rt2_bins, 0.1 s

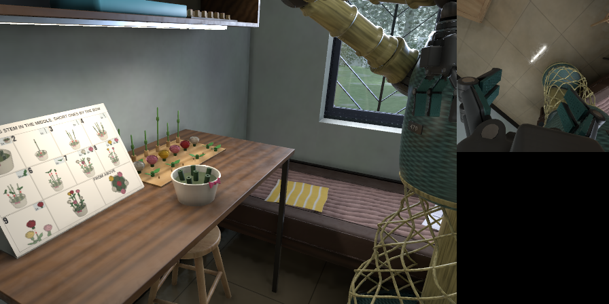R 368 295 347, 1 16 -99, -16 -97 -16, 112. Camera 839 855 493, -11 -93 -34, -99 11 2

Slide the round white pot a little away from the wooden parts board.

0 132 134 128 137 129 120 0
